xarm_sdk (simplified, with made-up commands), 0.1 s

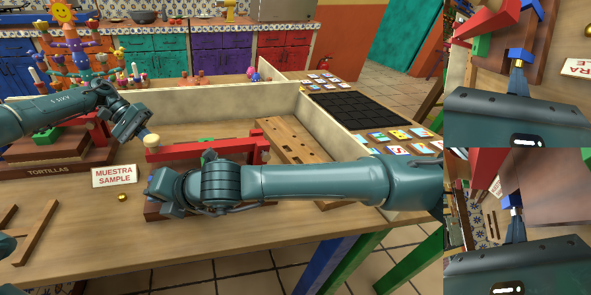R 334 263 66, 12 78 -61, 34 -61 -71, 0. L 479 348 71, -8 -78 -62, -34 61 -72, 0. Base. Head 20 38. Camera 111 29 425, 74 27 -61, 34 -94 0
right.set_servo_cartesian([334.0, 263.3, 65.8, -130.5, -20.0, 7.5])
right.set_gripper_position(0)
left.set_servo_cartesian([479.5, 348.3, 70.7, -130.8, -18.5, -170.6])
left.set_gripper_position(0)
base.move(0.0, 0.0, 0.0)
head.move(19.8, 37.8)

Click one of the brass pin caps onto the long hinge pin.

right.set_servo_cartesian([356.1, 268.8, 67.7, -130.3, -21.4, 5.6])
left.set_servo_cartesian([467.4, 339.5, 67.6, -130.4, -20.1, -172.8])
left.set_gripper_position(4)
base.move(0.0, -0.2, 0.0)
head.move(19.7, 37.8)
